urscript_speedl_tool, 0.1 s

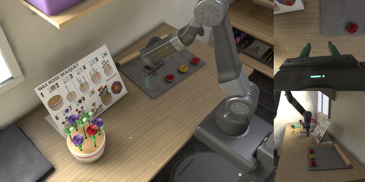R 78 1021 946, 0 100 0, 72 0 70, 60. Base. Camera 1988, 0 76 65, 100 0 0

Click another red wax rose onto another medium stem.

speedl(in_tool([0.038, 0.226, 0.080, 0.00, 0.01, 0.06]), a=5)
rq_move(115)
set_base([0.000, 0.000, 0.00])
